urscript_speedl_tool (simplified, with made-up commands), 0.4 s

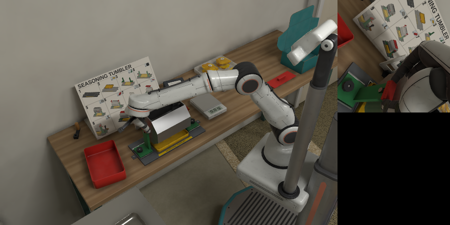R -184 1059 1115, 28 94 18, -55 1 83, 24, tips 21 36 176, 21 99 177, 9 64 89, -15 61 79, -31 60 72. Base. Camera 1218, -4 66 75, 100 7 0

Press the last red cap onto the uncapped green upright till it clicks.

speedl(in_tool([0.000, 0.000, 0.000, 0.00, 0.00, 0.00]), a=5)
rq_move(193)
set_thumb([0.003, -0.025, 0.001])
set_index([0.000, 0.022, 0.001])
set_middle([0.000, -0.005, 0.015])
set_ring([0.001, -0.009, 0.011])
set_little([0.001, -0.007, 0.007])
set_base([0.000, 0.000, 0.000])
